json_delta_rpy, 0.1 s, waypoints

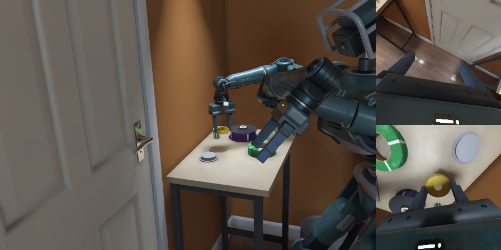R 463 -456 105, 0 1 -100, 92 39 0, 57. L 417 440 371, 66 8 -75, -4 -99 -14, 110. Base. Camera 530 1272 719, 5 -95 -32, -100 -3 -6

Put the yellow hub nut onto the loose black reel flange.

{"right": {"position": {"x": -30.2, "y": -44.4, "z": 0.1}, "rotation": {"roll": 0.1, "pitch": -0.1, "yaw": 7.4}, "grip": 0.43}, "left": {"position": {"x": -0.1, "y": 0.1, "z": 0.0}}, "base": {"forward": 0.0, "left": 0.1, "turn_left": 0.0}}
